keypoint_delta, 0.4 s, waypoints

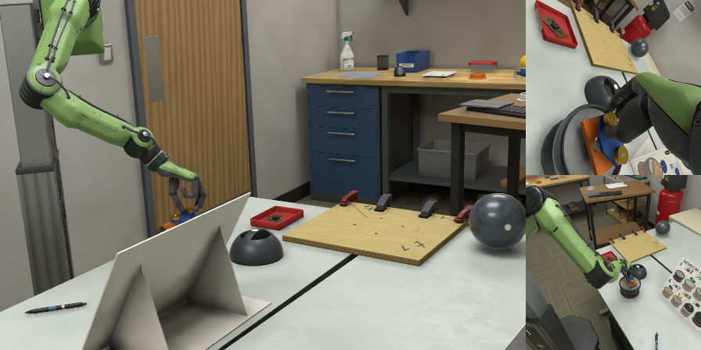R -231 563 1829, 10 97 -22, 99 -7 11, 18, tips 14 30 124, 24 64 126, 6 64 124, -10 40 65. Base. Camera 1446, -1 25 97, 100 5 0

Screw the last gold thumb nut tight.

R513496472498504570456510534t503513497i499492497m500495498r500500496 B500500500
